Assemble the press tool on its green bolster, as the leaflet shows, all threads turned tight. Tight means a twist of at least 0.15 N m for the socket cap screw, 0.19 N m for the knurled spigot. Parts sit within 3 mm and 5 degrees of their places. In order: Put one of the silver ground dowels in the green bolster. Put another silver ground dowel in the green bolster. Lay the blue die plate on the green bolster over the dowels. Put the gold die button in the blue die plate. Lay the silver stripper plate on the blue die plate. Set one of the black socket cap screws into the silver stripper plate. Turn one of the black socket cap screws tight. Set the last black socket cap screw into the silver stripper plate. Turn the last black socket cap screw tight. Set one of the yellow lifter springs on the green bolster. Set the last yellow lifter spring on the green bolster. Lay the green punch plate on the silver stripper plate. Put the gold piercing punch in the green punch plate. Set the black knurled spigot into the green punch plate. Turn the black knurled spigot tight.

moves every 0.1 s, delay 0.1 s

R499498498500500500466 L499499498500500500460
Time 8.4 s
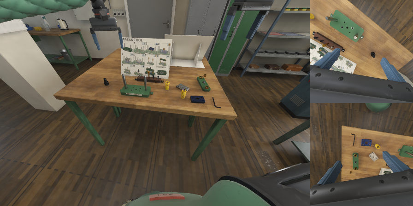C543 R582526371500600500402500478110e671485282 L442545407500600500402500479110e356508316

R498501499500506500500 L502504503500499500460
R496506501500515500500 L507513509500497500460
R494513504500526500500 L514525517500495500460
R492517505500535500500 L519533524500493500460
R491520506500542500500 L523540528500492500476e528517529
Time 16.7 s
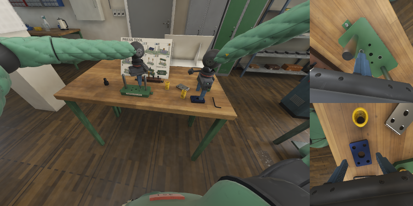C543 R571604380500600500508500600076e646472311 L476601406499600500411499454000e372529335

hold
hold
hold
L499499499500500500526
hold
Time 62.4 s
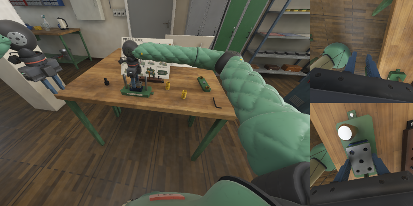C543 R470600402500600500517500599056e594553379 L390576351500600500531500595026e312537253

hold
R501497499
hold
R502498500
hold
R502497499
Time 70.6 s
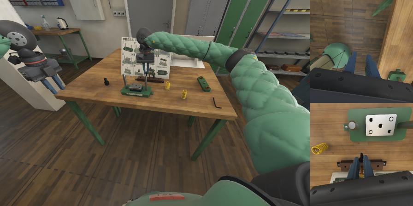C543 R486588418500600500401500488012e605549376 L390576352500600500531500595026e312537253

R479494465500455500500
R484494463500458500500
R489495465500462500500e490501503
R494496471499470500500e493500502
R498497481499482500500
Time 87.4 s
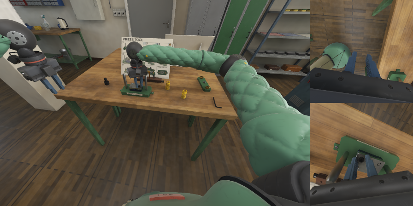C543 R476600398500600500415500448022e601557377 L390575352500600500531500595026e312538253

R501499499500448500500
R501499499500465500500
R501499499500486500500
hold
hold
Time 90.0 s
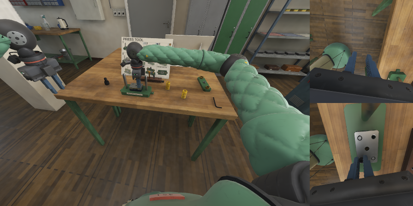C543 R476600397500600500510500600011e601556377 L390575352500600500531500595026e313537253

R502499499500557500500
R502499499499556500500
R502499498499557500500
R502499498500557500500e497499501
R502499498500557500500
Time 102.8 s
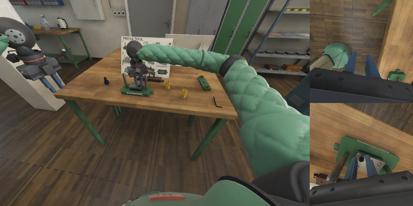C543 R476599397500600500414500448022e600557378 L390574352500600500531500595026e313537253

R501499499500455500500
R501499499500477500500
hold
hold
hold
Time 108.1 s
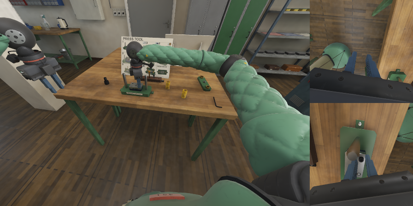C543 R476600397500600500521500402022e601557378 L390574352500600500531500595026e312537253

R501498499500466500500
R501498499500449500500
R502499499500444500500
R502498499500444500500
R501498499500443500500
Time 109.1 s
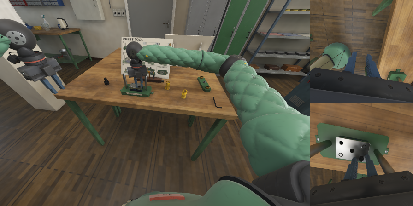C543 R476600397501600500594500535022e600557378 L390575352500600500531500595026e312537253

R501498499500444501500
R501498499500444500500e497500501 Le501501504
R501498499500442500500
R501498500500443500500
R501499499500443500500
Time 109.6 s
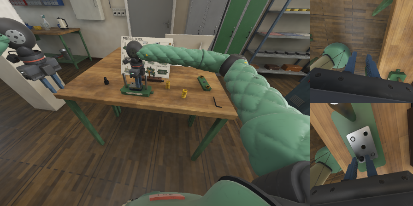C543 R476599397500600500520500598022e601556378 L390574352500600500531500595026e313537253

R501499499500444500500
R501499499500444500500
R501498499500443500500
R501499499500444500500e497501501
R501499499500442500500
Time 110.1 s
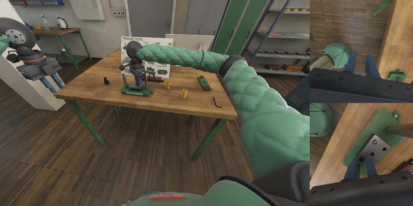C543 R476599397500600500428500569022e600557378 L390574352500600500531500595026e313537253

R502499499500444500500
R501499499500442500500
R501499500500443500500
R501499500499443500500
R501499499499444500500e497501501
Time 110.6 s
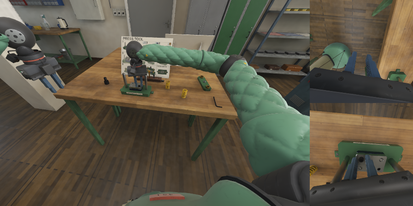C543 R476599397500600500403500477022e600557378 L390574352500600500531500595026e313536253

R501499499500442500500
R501499499501443500500
R502499499500456500500
R501499499500477500500
hold
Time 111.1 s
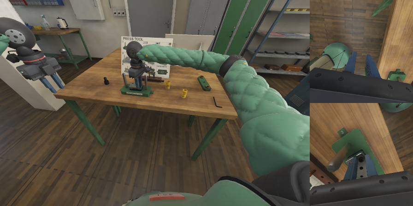C543 R477599397500600500458500409022e601557378 L390574352500600500531500595026e313537253

R501499499
hold
R501498499500500500478
R501498499
hold
hold
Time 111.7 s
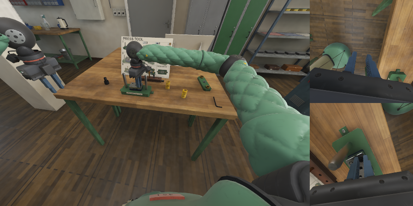C543 R476599397500600500460500408012e600557378 L390574352500600500531500595026e312537253

R501499499500513500500
R501499499500534500500
R501499499500550501500
R501498499500556501500e496502501
R501498499500557500500
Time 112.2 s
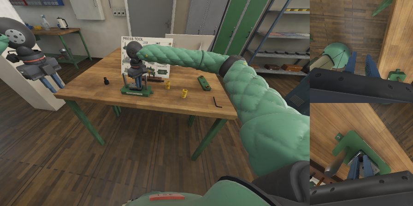C543 R476599397500600500427500431011e600557378 L390574352500600500531500595026e313537253

R501498499500558500500
R501498499500557500500
R501498499500556500500e497500501
R501498499500556500500
R501498499500556500500
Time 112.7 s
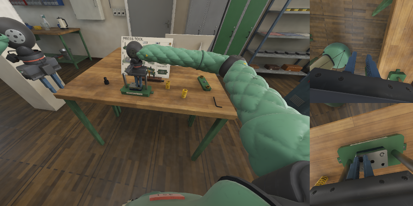C543 R476599397500600500403500526011e600557377 L390574352500600500531500595026e313537253

R501498499500556500500
R501498499501557500500
R501498499501557500500
R501498499500556500500e497501501
R501498499500558501500
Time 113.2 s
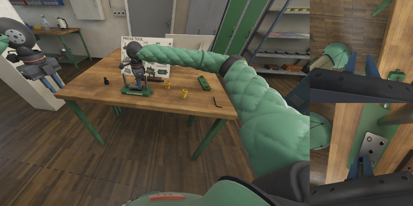C543 R476600397500600500469500595011e600557377 L390574352500600500531500595026e313537253

R501498499500557500500
R502498499500557500500
R501498499500557500500
R501498499501558500500e497501501
R501498499500557500500
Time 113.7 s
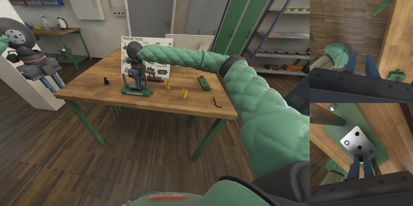C543 R476600397500600500565500576012e601557377 L390574352500600500531500595026e313537253

R501498499500558500500
R501498499500557500500e498499501
R501498499500557500500
R501498499500558500500
R501498499500558500500
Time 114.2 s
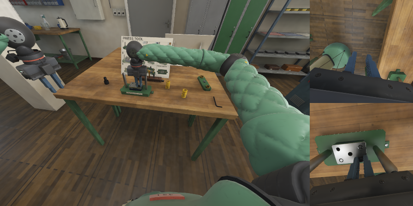C543 R476599397500600500599500487012e601555378 L390574352500600500531500595026e313536253

R502499499500558500500
R502499500500558500500
R502499500500557500500
R502499499500546500500
R501499499500524500500
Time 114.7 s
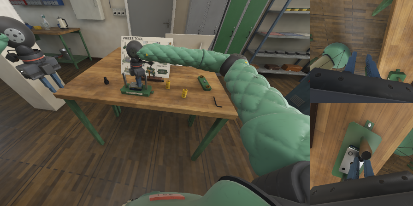C543 R476599397500600500541500409012e601556377 L390574352500600500531500595026e313536253

R501499498500507500500
hold
hold
R501499499500500500516
hold
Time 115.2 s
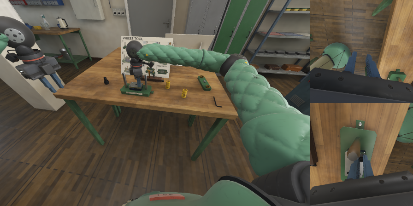C543 R476599397500600500521500402011e601556377 L390574352500600500531500595026e313536253

hold
hold
R500493501500499500500
R497484504500497500500
R495481512500488500500
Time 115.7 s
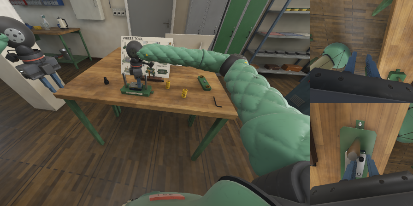C543 R476598398500600500522500402027e600556378 L390573352500600500531500595026e313536253

R495488523500475500500
R501494530500465500500e489499503
R509497530500460500500e496498501
R517497528500457500500
R520498525500457501500
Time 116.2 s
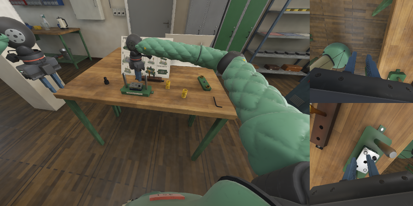C543 R476593409500600500562499422027e598553378 L390574352500600500531500595026e313536253

R521497524501456501500
R521497524501457500500
R522497524501457500500
R522497524500457500500
R522498523500457500500
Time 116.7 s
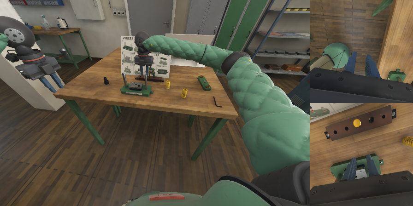C543 R486592422500600500599500487027e603553377 L390573352500600500531500595026e312536253

R522499524500457500500
R522500523501458500500
R523502524501457500500
R520507520500462500500e502502499
R515516515500472500500
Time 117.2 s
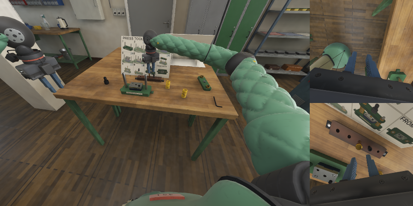C543 R497593435500600500581500559027e608553375 L390574351500600500531500595026e312536253

R509520508500483500500
R504521503500493500500
R502513501
R501505499
hold
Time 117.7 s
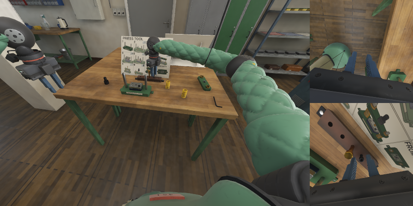C543 R500602439500600500561500579027e609557374 L389574351500600500531500595026e312537253

hold
R501499499
R501499499500500500473
hold
hold
hold
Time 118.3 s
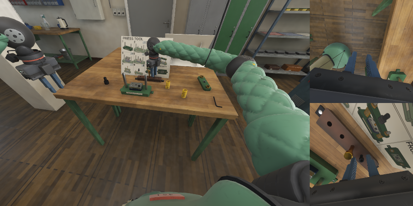C543 R500603439500600500561500579026e609557374 L389574351500600500531500595026e312536253

hold
hold
R501495500
R501489500
R501483499
R500480498500498500500
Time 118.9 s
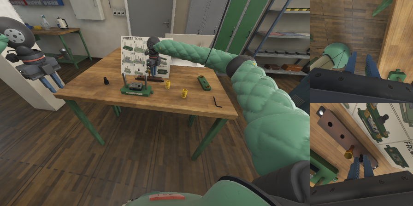C543 R500601439500600500561500579011e609556374 L389574351500600500531500595026e312536253

R497479496500490500500
R492478492500478500500
R488480487500467500500
R485485485500461501500
R484489484500459501500
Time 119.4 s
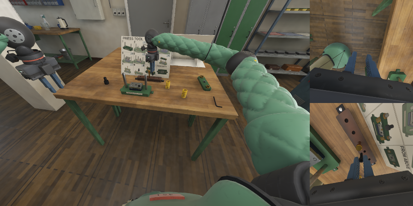C543 R497591436501600500537500593011e607552375 L389574351500600500531500595026e312537253

R484492484500457500500
R484493484500457500500
R484495485500457500500
R483496484500457500500
R483496484500457500500
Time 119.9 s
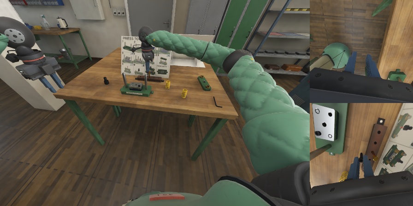C543 R489588429500600500463500593011e603551377 L390574351500600500531500595026e312536253

R484496484500457500500e486499504
R484496484499457500500
R484496484499458500500
R483496484500457500500
R484496485500458500500
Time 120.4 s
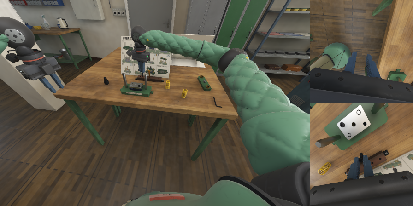C543 R479586421500600500409500541011e597550378 L390574351500600500531500595026e312536253

R484496484500457500500
R484496484500456500500
R484496484500457501500
R484496484500458501500
R484496484500459500500
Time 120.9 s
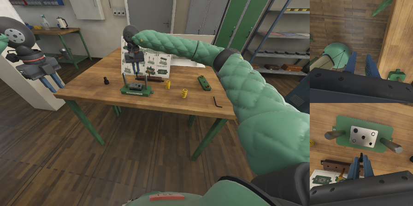C543 R471585414500600500406500467011e591550380 L390574352500600500531500595026e313536253

R486496487500464500500
R490497490500472500500
R495498493500482500500
R498498496500492500500
R501498498500498500500
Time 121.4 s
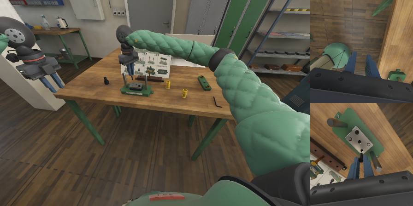C543 R464584408500600500438500422011e586550381 L390574352500600500531500595026e313536253

hold
hold
R501504499 Le501497505
R501509499
R502512499
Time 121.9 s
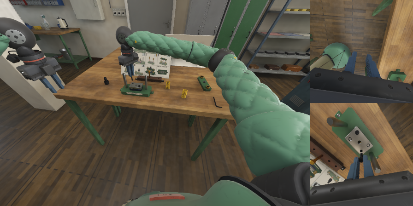C543 R464587407500600500439500420011e586552381 L390575352500600500531500595026e313537253

R502512499
R501507499
R501503499
R501501499
R501501499
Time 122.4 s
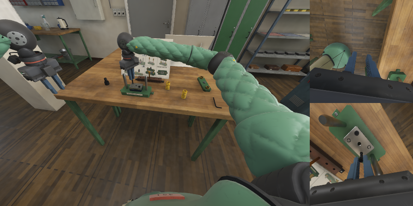C543 R464592407500600500439500420011e587554381 L390575351500600500531500595026e313537253

R501501499
R501501499
hold
hold
hold
R501504499500493500500
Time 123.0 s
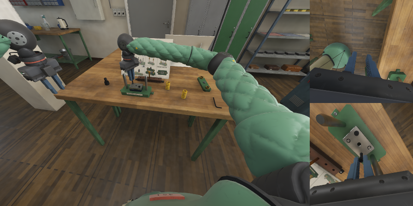C543 R464593407500600500439500420011e587555381 L390575352500600500531500595026e313537253

R501510499500487500500
R501514499500483500500
R501512500500484500500
R501509500500489500500
R501506499500499500500
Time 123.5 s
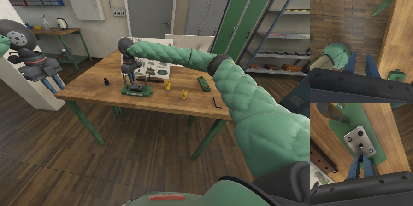C543 R464598407500600500457500410011e587557381 L390575352500600500531500595026e313537253

R501502499500521501500
R502501499500543501500
R502501499500555500500
R502501499500559500500
R502501499500559500500
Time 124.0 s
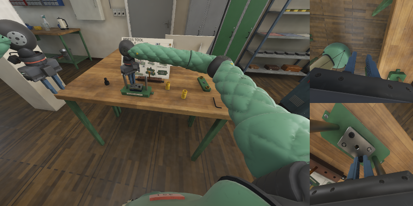C543 R464600408500600500422500437011e587559381 L390575352500600500531500595026e313537253

R502501499500558500500
R502501499499559500500
R501501499499559500500
R502501499500559500500
R502501499500559500500e495501501
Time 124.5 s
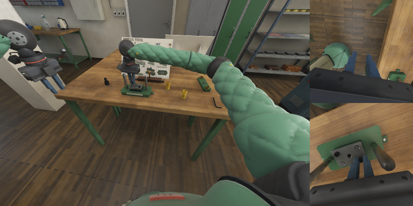C543 R464600408500600500406500534011e587560381 L390575352500600500531500595026e313537253

R502501499500559500500
R502501499500558500500
R502501499500558500500
R501501499500558500500
R501501499500558500500
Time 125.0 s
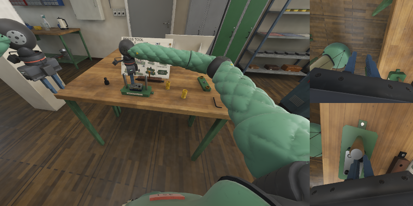C543 R464599408500600500480500598011e587560381 L390575352500600500531500595026e313537253

R501501499500559500500
R501501499500559500500
R502501499500559500500
R502501499500559500500
R502501499500558500500
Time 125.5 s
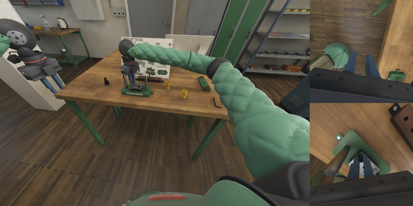C543 R464599408500600500574500568011e587561381 L390575352500600500531500595026e313537253

R502501499500559500500
R502501499500558500500
R502501499500558500500
R502501499500558500500
R502501499500558500500
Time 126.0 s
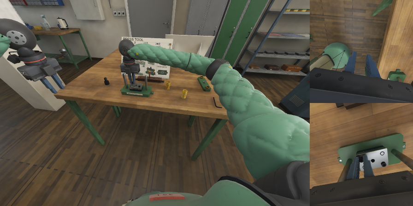C543 R464599408500600500596500472011e587563381 L390575352500600500531500595026e313537253

R502501499500559500500
R502501499500558500500
R502501499500555500500
R502501499500535500500
R502501499500516500500
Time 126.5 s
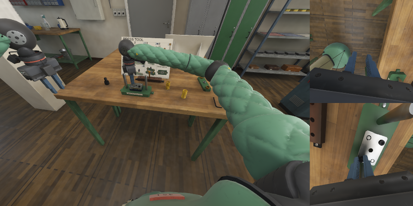C543 R464599408500600500529500404011e586565381 L390575352500600500531500595026e313537253

hold
hold
R502501499500500500510
hold
hold
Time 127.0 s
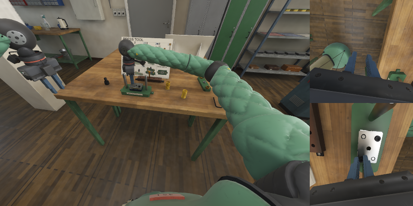C543 R464599408500600500516500401011e586566381 L390575352500600500531500595026e313537253

hold
R501498499500496500500
R501497499500478500500
R501497499500457500500
R502498499500446500500
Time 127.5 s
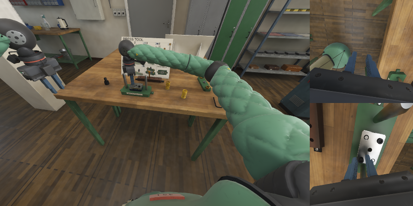C543 R464600407500600500535500406021e586566381 L390575352500600500531500595026e313537253

R502498499500443500500
R501498499500444500500
R501498499500443500500
R501498499500442500500
R501498499500443500500e496495501
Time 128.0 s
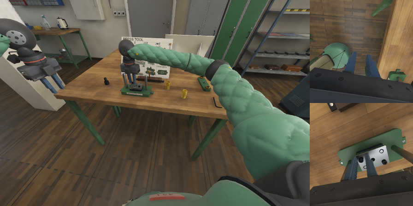C543 R464600407500600500598500480021e586564381 L390575352500600500531500595026e313537253

R501497499500444500500
R501497499500444500500
R501498499500443500500
R501499500500442500500
R501499500500443500500
